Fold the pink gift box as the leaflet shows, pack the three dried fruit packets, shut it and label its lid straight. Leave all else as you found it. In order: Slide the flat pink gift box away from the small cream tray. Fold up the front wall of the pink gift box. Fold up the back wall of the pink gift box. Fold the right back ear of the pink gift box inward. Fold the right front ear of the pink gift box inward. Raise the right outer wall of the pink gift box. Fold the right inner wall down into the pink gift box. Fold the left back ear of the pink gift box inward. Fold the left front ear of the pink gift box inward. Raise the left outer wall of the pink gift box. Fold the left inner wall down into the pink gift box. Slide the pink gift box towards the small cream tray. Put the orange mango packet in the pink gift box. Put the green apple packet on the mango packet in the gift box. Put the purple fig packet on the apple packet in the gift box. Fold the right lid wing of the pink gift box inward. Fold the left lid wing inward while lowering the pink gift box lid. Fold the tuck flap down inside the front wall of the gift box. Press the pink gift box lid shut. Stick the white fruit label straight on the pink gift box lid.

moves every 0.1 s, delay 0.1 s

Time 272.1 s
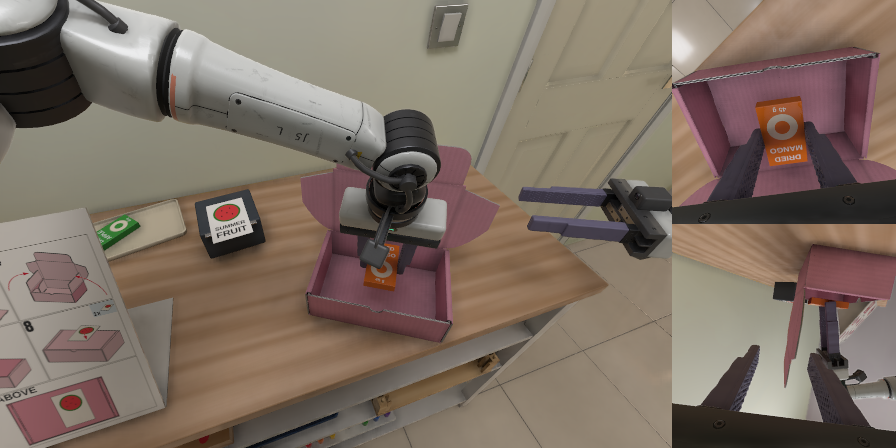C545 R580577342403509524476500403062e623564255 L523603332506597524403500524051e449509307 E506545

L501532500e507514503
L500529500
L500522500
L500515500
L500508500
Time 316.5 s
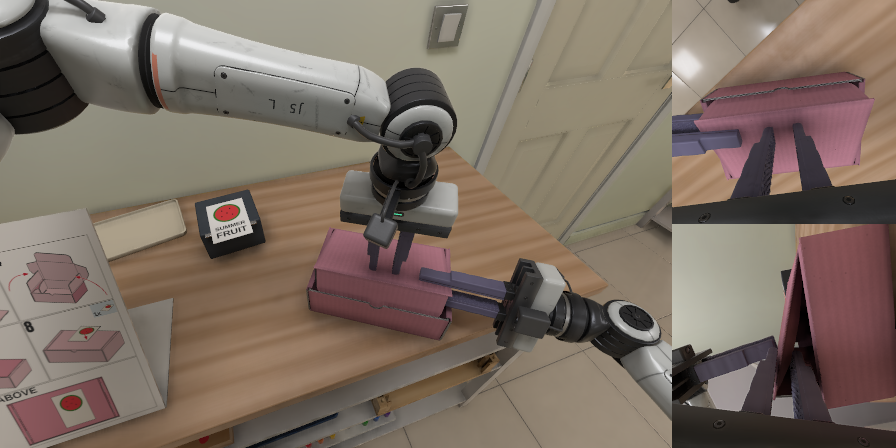C545 R535596320405503532492595469018e613591224 L522593325504599515403500524024e446511308 E506545

R514499497
R521499496e501501492 L501502497499500501500
R524499495e499502492 Le503498499
R527499493e499501491 L500502498
R532499492e499501491
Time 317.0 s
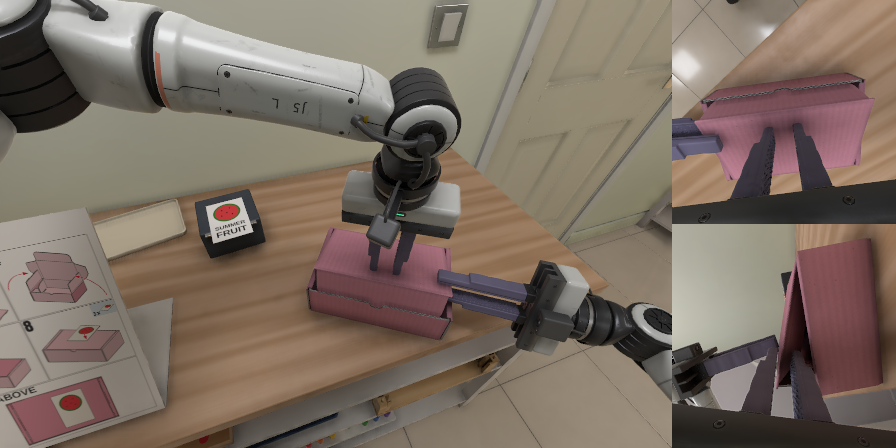C545 R544595318405503532492595469017e613591220 L522593325503599514403499524024e447510307 E506545

R536498493496501500500
R539491495490504501500
R538487497487505501500 L500504498
R531488497488504500500 L499509496
R521492499492503500500 L499513495
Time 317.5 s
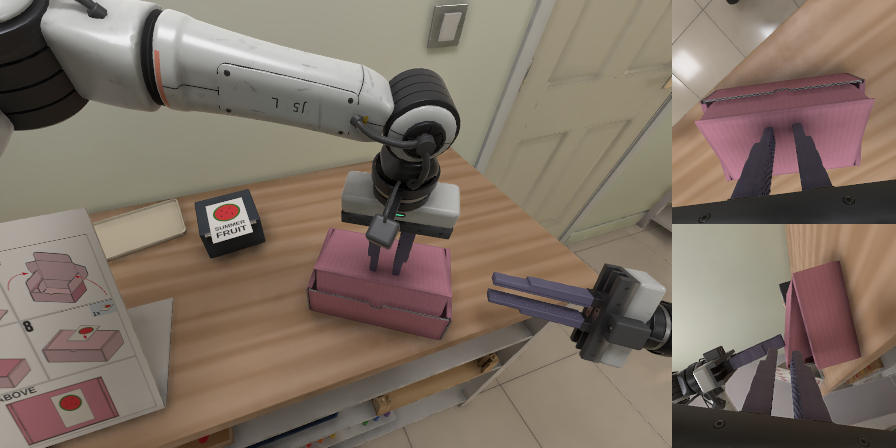C545 R562592315407506537490590458017e618586215 L522593325503599514403499524024e447510308 E506545

R509496500 L499515496
R502500500499500501500 L499515497
L500514498
R499500500500500500500 L500512499
L500510499
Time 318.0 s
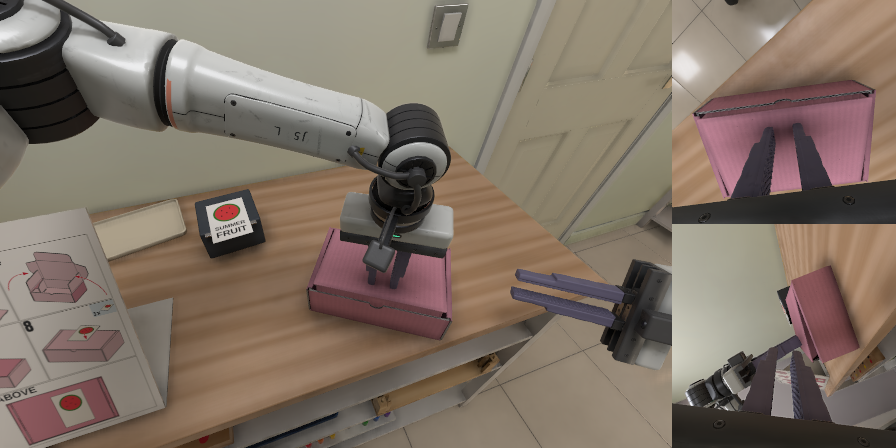C545 R568589314408509538488587451017e621582214 L522601323503599514403499524023e448514309 E506545

R500500500 L500507500
L500504500
L500497500
L500488500
L500486501
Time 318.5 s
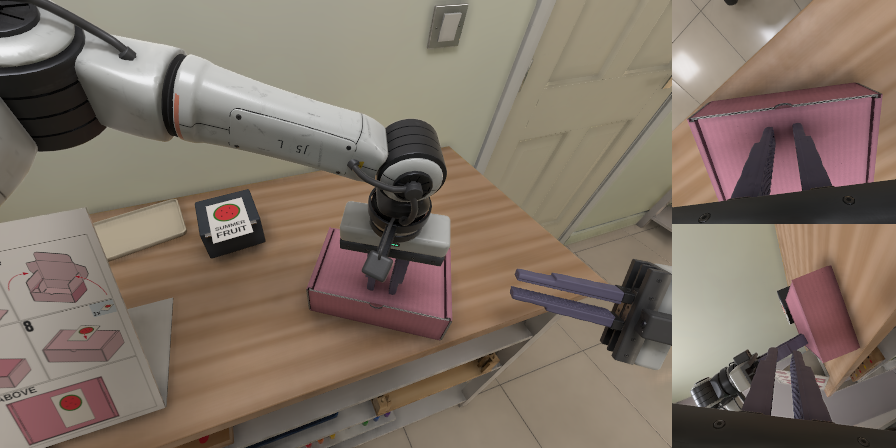C545 R568589314408509538488587452017e621582214 L522602322503599514403499524024e448514309 E506545

L500492501
L500498500
hold
L500500500
R493497501499500498507e505494500 L502497509501500500512
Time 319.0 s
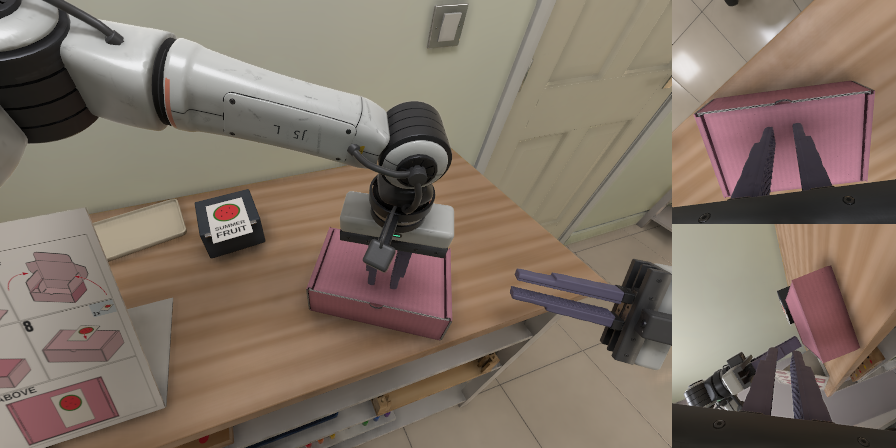C545 R568589314408509538488587452017e621582214 L522599323503599514403499524024e447513308 E506545

R480492504498500493500e510487503 L505493524503499499500
R465487507497500488500e513482510 L507487540505498499500
R453482509496500484500e517476519 L507481554506498498500
R447481509496501482500 L505477561506498498500
R445481509498502481500e506486541 L501475563507498498500
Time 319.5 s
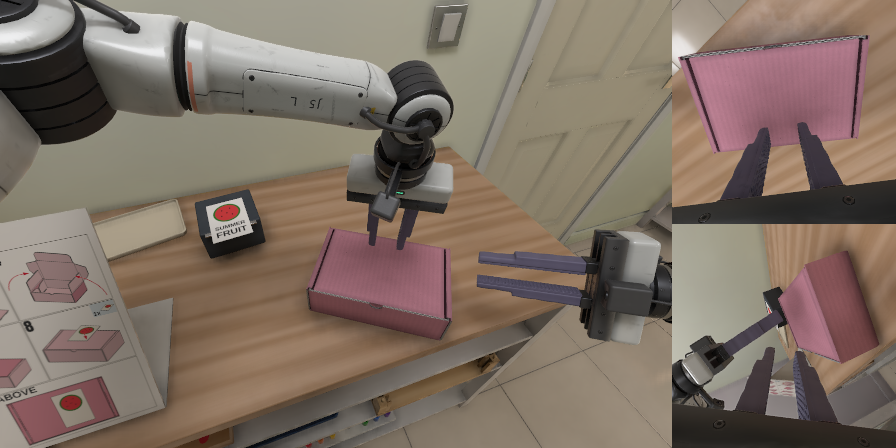C545 R551583318412529537505584447024e626575218 L525592342504598521402500522036e450513308 E506545

R444482509499504481500e492501552 L497475558507498499500
R443483510501506480500e481505565 L495477549507499499500
R444485512503507480500e469503576 L496484533505499499500
R444487513504509480500e456499582 L498493515
R443489514507512482500e441495581
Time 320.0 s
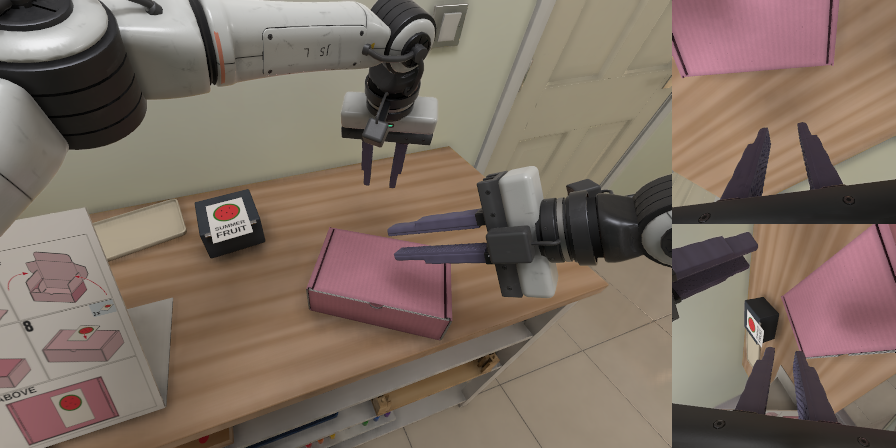C545 R520575323432558544531578445024e621573249 L524581367506595530402500519036e456514307 E506545

R443491515510515484500e429492573
R444495520513517488500e424493557 L500499500501500500500
R445500526516518493500
R446505530517516501500e436510517 L500500500
R448509534518513509500e449524498
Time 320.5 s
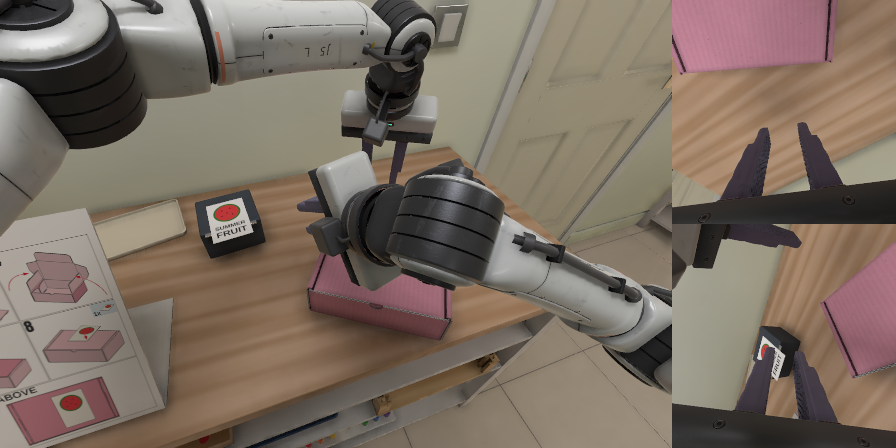C545 R487573336464555575531583454024e578571286 L524581367506595531402500519036e456514307 E506545

R450512538519507514500
R451514540519501516500
R456515537517495514500
R463516531514491510500
R476513521510492506500
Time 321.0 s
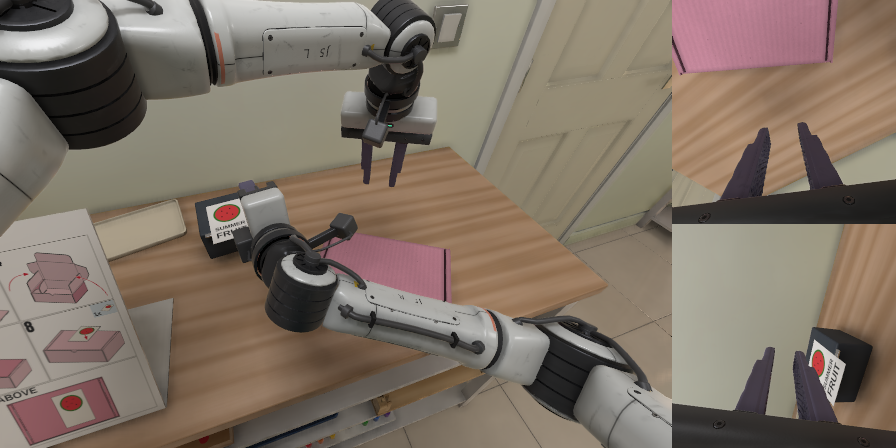C545 R462579356455519587509598484024e564582280 L524582367506595531402500519036e456514307 E506545

R491508509
R500504503501498501500
R502502501
hold
B496500498
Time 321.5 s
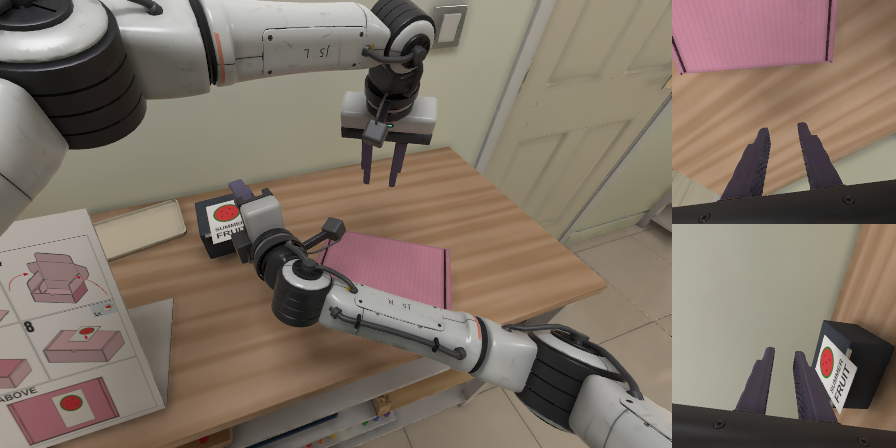C545 R459581358451514586507599488024e564583279 L524582367506595531402500519036e456514307 E506545

B483500493
B467500487
B456501482
B455501481
B463501484
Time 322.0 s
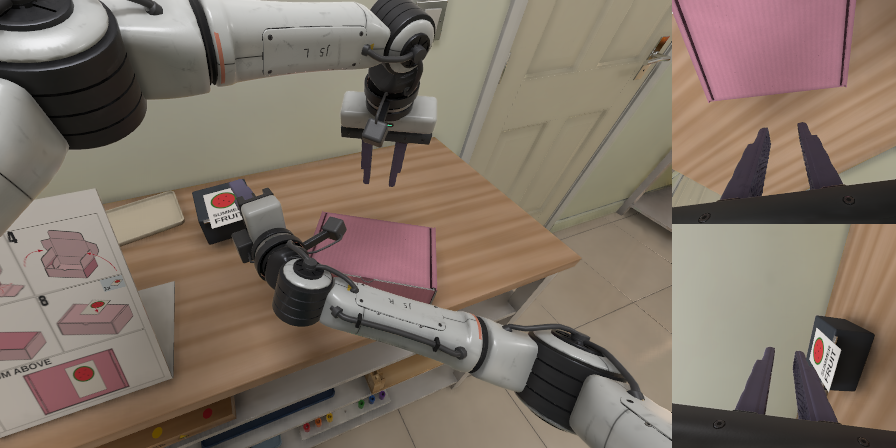C545 R459581358451514586507599488024e564583283 L524582367506595531402500519036e455514310 E506545

R500502502 B478500491
hold
hold
hold
hold
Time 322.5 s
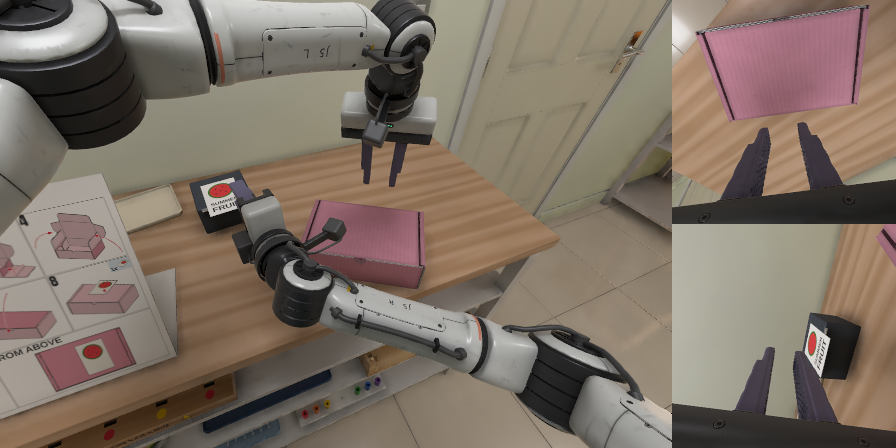C545 R459581358451514586507599488024e564583279 L524582367506595531402500519036e456513307 E506545

hold
hold
hold
R496518506499500499500
R492535511497500498500
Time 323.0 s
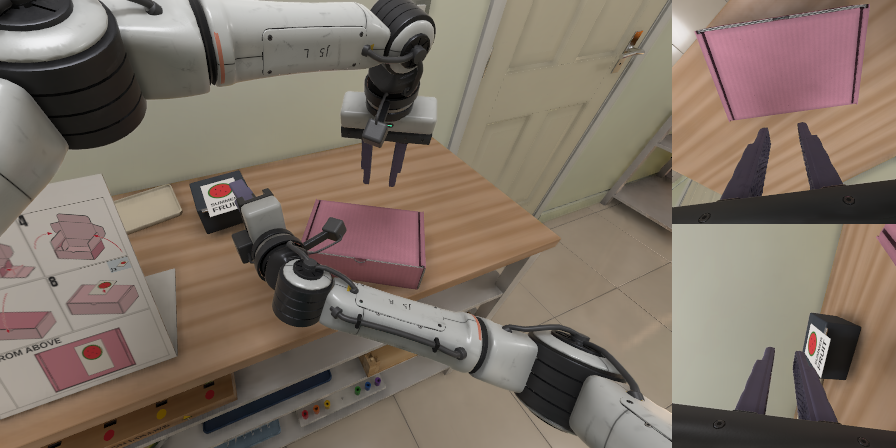C545 R459584359451514586507599487024e563584279 L524582367506595531402500519036e456514307 E506545

R489545514496500498500
R488543516497499498500
R487532519497499498500
R486518523
R485506523
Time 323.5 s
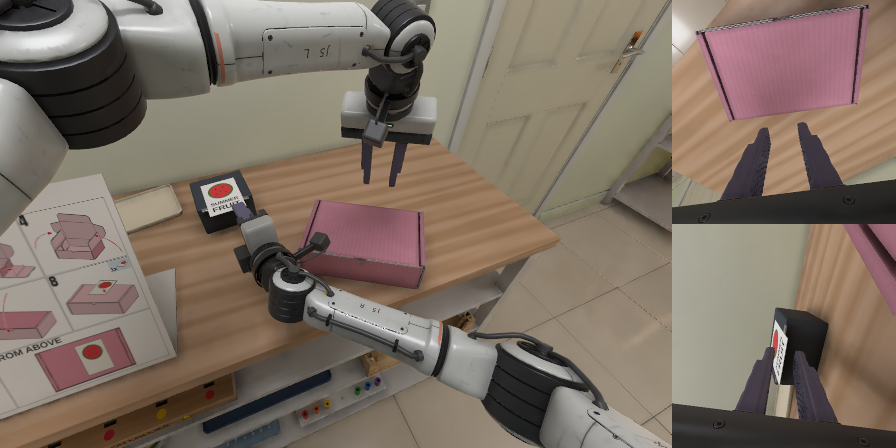C545 R453602368451520585510598482024e555586277 L524582367506595531402500519036e456514307 E506545

R488502520
R493500512
hold
R500499500
R500499500
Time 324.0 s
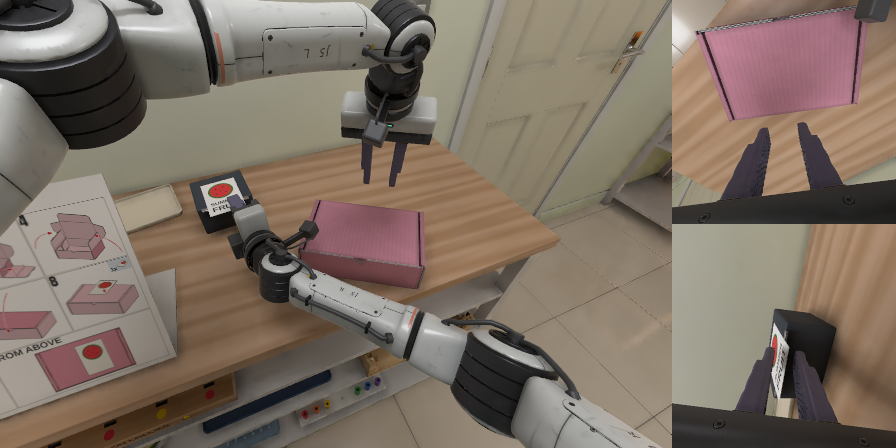C545 R449603375451521585510598482024e546582279 L524582367506595531402500519036e456514307 E506545

R500500500500500500476
hold
hold
hold
hold
hold
